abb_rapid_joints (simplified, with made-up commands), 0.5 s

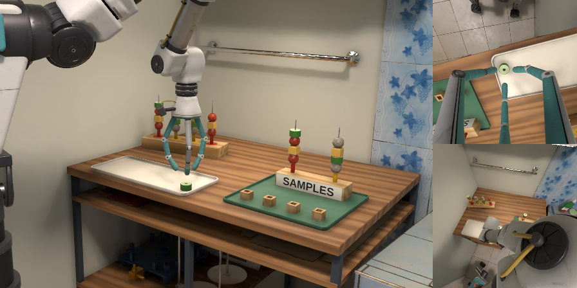R joints 31 134 -82 140 86 -33 36, 136 -564 67, 0 0 -100, 91 -41 0, 43, tips 0 -28 199, 24 14 200, -24 13 199. Torso joints 330. Base. Camera -1031 156 501, 79 -56 -26, -57 -82 2
MoveAbsJ [30.6,134.4,-81.7,140.2,85.8,-33.4,36.1], v10, fine, tool0;
g_MoveTo 42.6;
Set_thumb [0.0,-27.5,199.2];
Set_index [24.3,14.1,199.5];
Set_middle [-24.0,13.5,199.4];
Set_torso [329.6];
Set_base [0.0,0.0,0.0];

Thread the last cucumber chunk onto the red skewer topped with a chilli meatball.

MoveAbsJ [30.7,128.1,-87.7,137.5,74.8,-30.7,48.6], v100, fine, tool0;
g_MoveTo 42.8;
Set_thumb [0.0,-26.7,199.4];
Set_index [24.4,14.2,199.5];
Set_middle [-23.5,13.7,199.5];
